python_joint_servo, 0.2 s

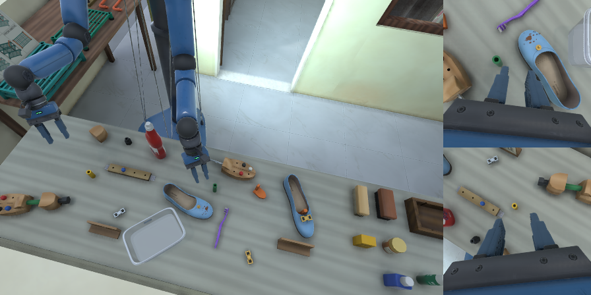R joints -15 29 78 17 -83 145, 655 7 234, 31 39 -87, 78 -62 0, 45. L joints 31 12 84 -10 -65 -161, 522 528 117, 34 40 -85, 75 -66 -1, 31. Torso joints 842. Base. Camera 836 719 980, -48 -18 -86, -42 91 5
right.servo_j([-0.264, 0.511, 1.370, 0.299, -1.452, 2.532])
right.gripper.move(0.045)
left.servo_j([0.547, 0.203, 1.457, -0.181, -1.142, -2.811])
left.gripper.move(0.031)
torso.move(0.842)
base.move(0.000, 0.000, 0.000)

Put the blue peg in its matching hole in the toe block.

left.servo_j([0.455, 0.193, 1.475, -0.177, -1.130, -2.813])
